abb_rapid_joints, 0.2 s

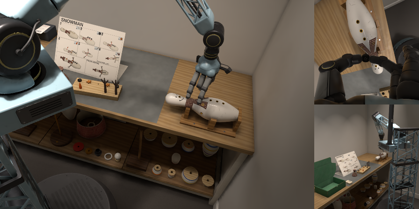R joints -19 64 -39 93 -121 -37 -63, 798 -120 223, 12 -7 -99, -97 -23 -10, 17, tips 0 -24 158, 30 106 170, 0 16 160, -30 106 170. Torso joints 740. Base. Camera 23 -619 961, 48 51 -71, 79 -61 10
MoveAbsJ [-18.5,63.9,-39.5,93.1,-121.4,-37.0,-62.6], vmax, fine, tool0;
g_MoveTo 16.9;
Set_thumb [0.0,-23.7,158.0];
Set_index [30.3,106.1,170.3];
Set_middle [0.0,16.5,160.0];
Set_ring [-30.3,106.1,170.3];
Set_torso [740.2];
Set_base [0.0,0.0,0.0];

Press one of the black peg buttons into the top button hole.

MoveAbsJ [-18.7,67.9,-41.6,88.9,-123.0,-37.5,-59.0], vmax, fine, tool0;
g_MoveTo 1.8;
Set_thumb [0.0,-20.3,156.5];
Set_index [30.3,101.8,172.8];
Set_middle [0.0,11.3,157.6];
Set_ring [-30.3,101.8,172.8];
